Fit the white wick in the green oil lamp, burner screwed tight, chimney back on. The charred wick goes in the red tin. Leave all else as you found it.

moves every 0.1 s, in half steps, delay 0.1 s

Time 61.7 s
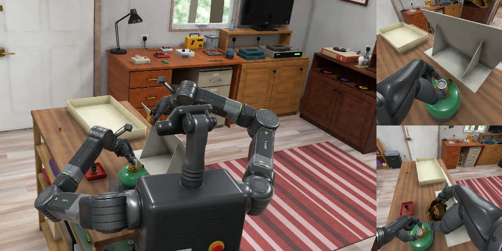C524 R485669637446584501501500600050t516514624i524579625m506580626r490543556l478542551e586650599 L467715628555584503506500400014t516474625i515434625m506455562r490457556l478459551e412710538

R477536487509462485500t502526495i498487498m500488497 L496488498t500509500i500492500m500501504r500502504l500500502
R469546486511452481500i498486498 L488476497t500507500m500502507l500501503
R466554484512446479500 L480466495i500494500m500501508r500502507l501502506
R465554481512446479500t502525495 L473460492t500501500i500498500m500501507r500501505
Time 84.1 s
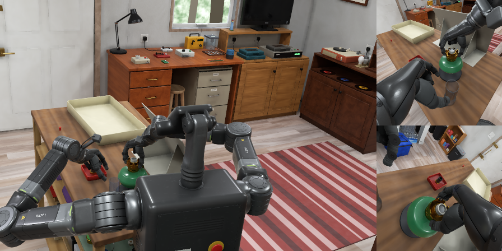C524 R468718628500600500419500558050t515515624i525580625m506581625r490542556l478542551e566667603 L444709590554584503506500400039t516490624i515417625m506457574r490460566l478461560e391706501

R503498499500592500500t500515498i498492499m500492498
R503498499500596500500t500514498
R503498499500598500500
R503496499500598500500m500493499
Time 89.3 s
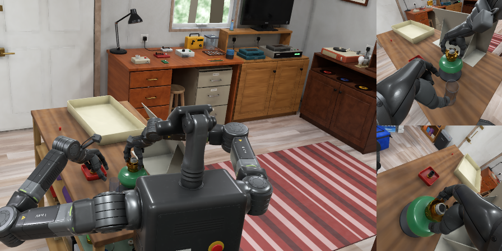C524 R468718628501600500428500569058t515510625i524583626m506583626r491540566l479539560e565668603 L444709590554584503506500400039t516490624i515417625m506457574r490460566l478461560e391706501

R501498498499480502500t500498500i500501500m500501500
Rt500511499i499494500m500493499r500501499l500500499
Rt502525495i499487499m500486497r500500497l500500497
Rt503536491i498482497m500481495l501500497
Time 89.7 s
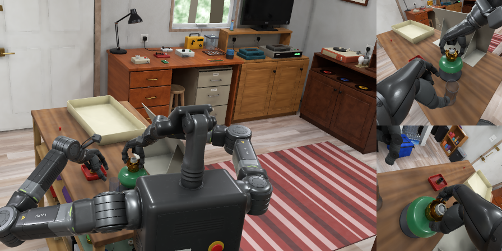C524 R467718628500600500415500553054t515513625i524582626m506582626r491540566l479539560e567670604 L444709590554584503506500400039t516490624i515417625m506457574r490460566l478461560e391706501

Rr500500497
Rt503536490i498481497m500480495r500500497l501501498
Rt502535490i499482497l500500498
R504498500t502532491i499484497m500482495r500500497l500500498
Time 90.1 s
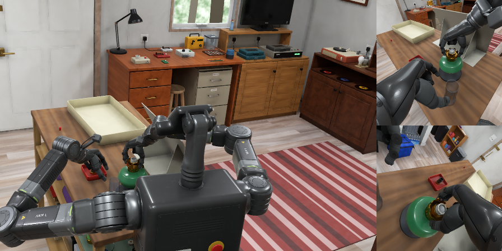C524 R467718628500600500416500554049t515515625i524579625m506580625r491540561l479540556e567670604 L444709590554584503506500400039t516490624i515417625m506457574r490460566l478461560e391706501

Rt501528493i498486498m500484496r499500497l500500498
Rt501524495i498488498m500486497l500501498
Rt501521497i498490499m500488498r500501498l500501498
Rt501519497i499491499m500489498r500501498l500501498
Rt500518497
R505500498500502500500t501525495i498488498m500486496r500501499l500501499
R505498498500508500500t502531492i498484497m500482495r500502499l500501499
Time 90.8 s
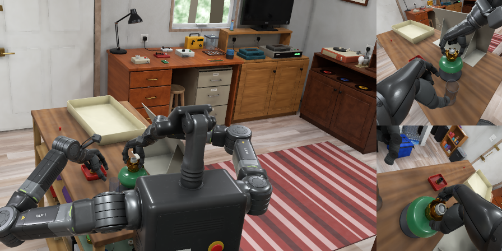C524 R468718628500600500416500554050t515514624i524580625m506580626r490541557l478541552e567670604 L444709590554584503506500400039t516490624i515417625m506457574r490460566l478461560e391706501

R503498499500526500500t502535491i498482497m500480495
R503498499500552500500t503536490i498481497m500480494
R503498499500570500500
R503498499501576498500t503534491i497482497m500481495r499501500
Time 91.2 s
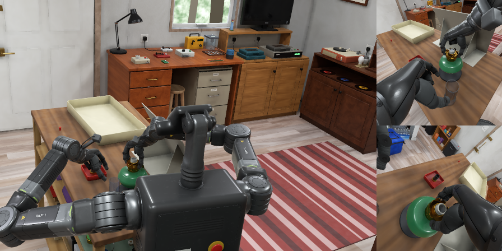C524 R468718628500600500427500569049t515515624i525579625m506580625r490542556l478542551e565668603 L444709590554584503506500400039t516490624i515417625m506457574r490460566l478461560e391706501

R503498499501568498500t502532492i497484497m500483495
R503498499500550500500t502530493i497485498m500484496
R503498499500534500500t502527494i498486498m500485496
R503498499500530500500t502526495i498487499m500486497
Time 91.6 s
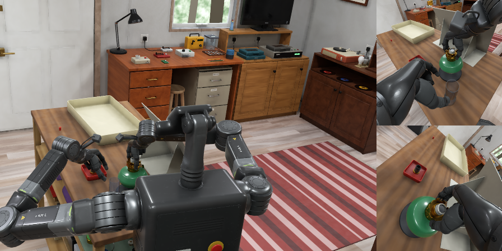C524 R467719628500600500466500594049t515515624i525579625m506579625r490543556l478542551e556665602 L444709590554584503506500400039t516490624i515417625m506457574r490460566l478461560e391706501

R503498499500530500500t501525495i498488498m500487497
R503498499500530500500t501524495
R503498497500528500500
R505498498500528500500t503525495
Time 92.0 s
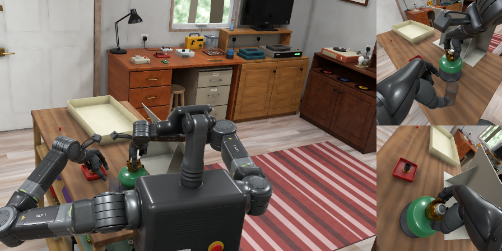C524 R467719628500600500486500599050t514514624i525579625m506580625r490543556l478542551e551665601 L444709590554584503506500400039t516490624i515417625m506457574r490460566l478461560e391706501

R505498498500530500500t504528494i497487498m500485496
R505498498500530500500t505529494i497486498m500484496
R503498497501530498500t505530493
R503498497501530498500
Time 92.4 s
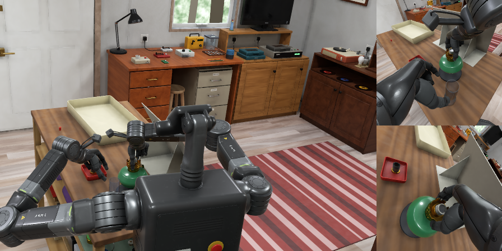C524 R467719628499600500506501600049t514515624i525579625m506580625r490543556l478542551e546664599 L444709590554584503506500400039t516490624i515417625m506457574r490460566l478461560e391706501

R503498497500526500500
R505498498500520500500
R505498498500514500500
R505498498500512500500t507529494
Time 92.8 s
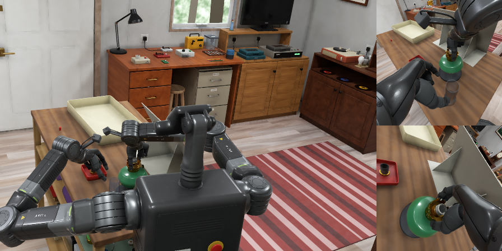C524 R467719628500600500523500597049t513515624i525579625m506580625r490543556l478542551e541665598 L444709590554584503506500400039t516490624i515417625m506457574r490460566l478461560e391706501

R503498497500500500500
hold
hold
hold
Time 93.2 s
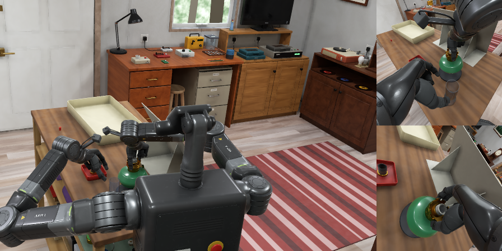C524 R467719628500600500525500597049t513515624i525579625m506580625r490543556l478542551e541665597 L444709590554584503506500400039t516490624i515417625m506457574r490460566l478461560e391706501

Rt508529494
Rt508527494m500485496
R503496499t504513498i498493499m500493498 L509506500
Rt499500500i500501500m500500501 L518518499
Rt500499500m500501500 L526532501
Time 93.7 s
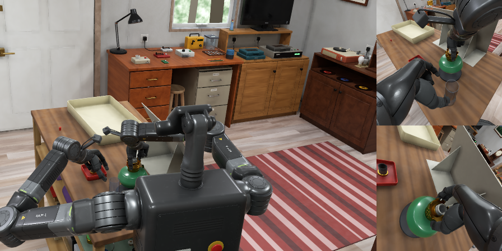C524 R467719628500600499524500597050t513514624i525579625m506580625r490543556l478542551e541665597 L445710590554584503506500400039t516490624i515417625m506457574r490460566l478461560e391706501

R503496497t500499500i500502500m500502500 L530538501
Rt501499500i500502500m500502499 L530538501
Rt501497500i500503500m500503500 L524532500i500501500
R503490499t501491500i499509500m500508500r500500503l500500502 L520524500t500494500i500507500
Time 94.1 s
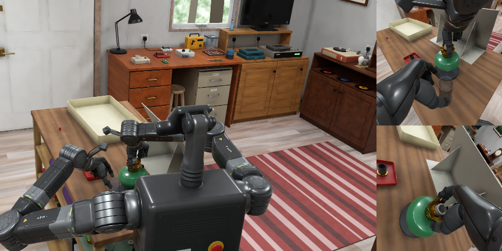C524 R467718628500600500525500597055t513512624i525582625m506583625r490543556l478542551e541665597 L450718591554584503506500400039t516490624i515417625m506457574r490460566l478461560e392710501

R503478499t502492500i499508500m500506500r500498506l500499503 L515518500t500488500i500512500
R503464499t501495500i499504500r500499504l500498503 L512510499i500512500
R503456499t501499500r500498506l501498506 L507504499t500490500i500506500
R503452499 Lt500502500i500500501
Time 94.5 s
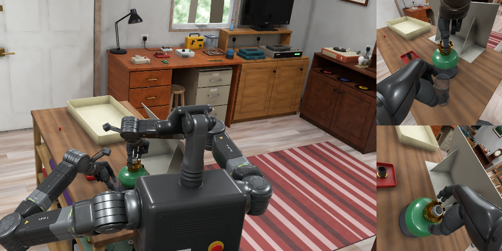C524 R467714628500600500525500597070t514504624i524590625m507589625r490542561l478540554e541663597 L452721591554584503506500400024t516481625i515427625m506457574r490460566l478461560e394712501

R503454497r500498503 Lt500494499i501508499m500500499r500500499l501500499
R502466496r500500502 Lt501486497i502517496m500500497r500500497l501500497
R501484498l500500501 Lt501480495i502521494
Rr500500501 Lt501480495m500500497r500500497
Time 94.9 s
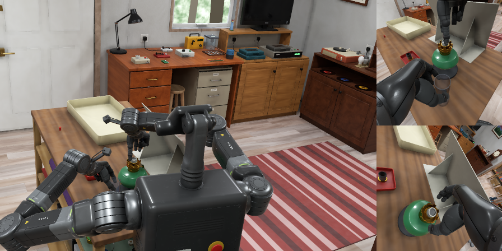C524 R467706628500600500525500597069t515504624i524589625m507589625r490540565l478539559e541658596 L453721591554584503506500400023t516480624i515429625m506457572r490460564l479461558e394712501

R504498500 Lt501478494i503521494m500500497r500500497l500500498
Lt501478495m500500497l501500498
Lm500500497r500500497l501499498
Lm500500497r500500497l500499498
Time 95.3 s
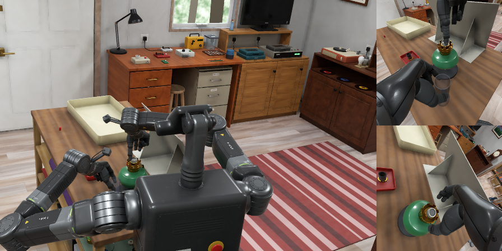C524 R467706628500600500525500597069t515504624i524589625m507589625r490540566l478539559e541658596 L453722591554584503506500400022t515480624i516429625m506457569r490460561l479461555e394712501

hold
Lm500500497r500499497l500500498
hold
Lt502478495m500499497l500499498
hold
Lr499499499
R505494498501500503500 L504494500
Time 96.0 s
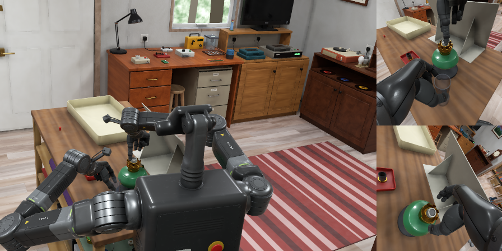C524 R467706628500600500525500597069t515504624i524589625m507589625r490540566l478539559e541658596 L453722591554584503506500400022t515480624i516429625m507456563r490459557l478459552e394712501

R518484495502496510500 L504484500
R533466491503494517500 L504468500
R555446486503490528500 L504452500
R571430480505486537500 L506436505
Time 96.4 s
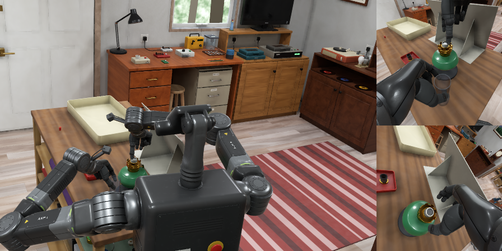C524 R470703627494600501523500597069t515504624i524589625m507589625r490540566l478539559e547657598 L453719591554584503506500400022t515480624i516429625m507456563r490458556l478459551e393711502

R581424478505484542500 L512422517502500501500
R581422478505484542500 L516408527504500500500
R580422480505484542500 L515400534504500500500
R573428481506484540500 L516398536504500500500
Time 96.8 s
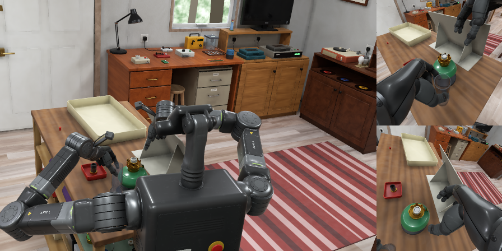C524 R484689623467594503513501599069t515504624i524589625m507589625r490540566l478539559e575655601 L455704594554584505506502400022t515480624i516429625m507456563r490458556l478459551e394707512

R556446484504488530500 L518398537504500500500
R536464488502492521500 L520400538506500501500
R517482492 L521404545506500501500
L523412555506500501500
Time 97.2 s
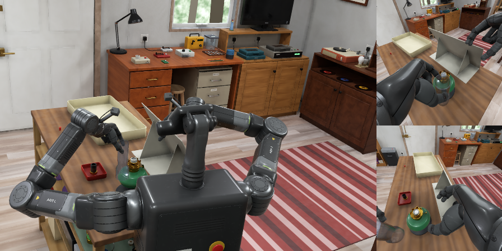C524 R495677620446584502504500600069t515504624i524589625m507589625r490540566l478539559e596657598 L458684602554584507506505400022t515480624i516429625m507456563r490458556l478459551e398697527

R501498498 L530438569506500501500
L536466580506498501500
L534500573t503478495i502521494m500499500r500499499
L527520556504500500500
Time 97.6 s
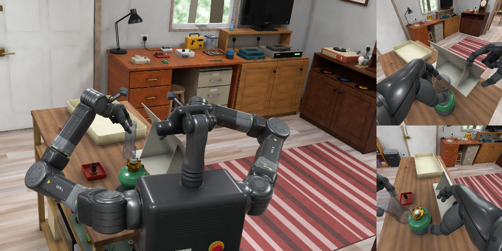C524 R495676620446584502503500600069t515504624i524589625m507589625r490540566l478539559e597657598 L464671617553584510506509401022t515480624i516429625m507456563r490458556l478459551e406688542

L514534531
L504534511
hold
L499506497
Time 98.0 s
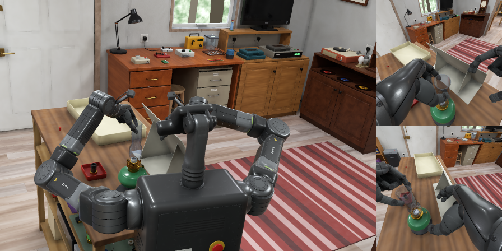C524 R495676620446584502503500600069t515504624i524589625m507589625r490540566l478539559e597657598 L468676625553584511505510401023t516480624i515429625m506455563r490457556l478459551e410690545

hold
hold
hold
hold
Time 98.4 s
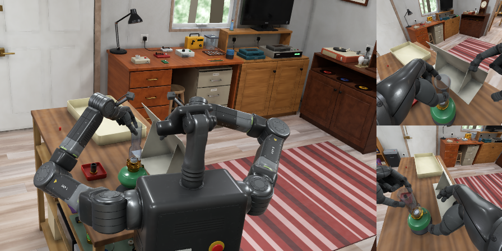C524 R495676620446584502503500600069t515504624i524589625m507589625r490540566l478539559e597657598 L467678625554584512505510401023t516480624i515429625m506455563r490457556l478459551e410691545

R499498497
R497498497 L498498495
R497498497
hold
hold
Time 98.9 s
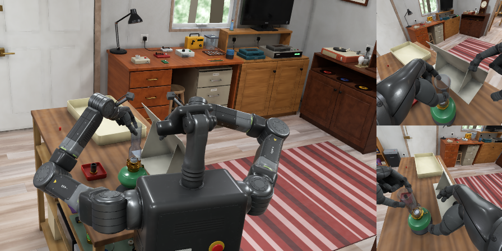C524 R495676620446584502503500600069t515504624i524589625m507589625r490540566l478539559e597657598 L467678625554584512506510401023t516480624i515429625m506455563r490457556l478459551e409691545

hold
L499498502
L497500503502500501500
L497504503t501478495
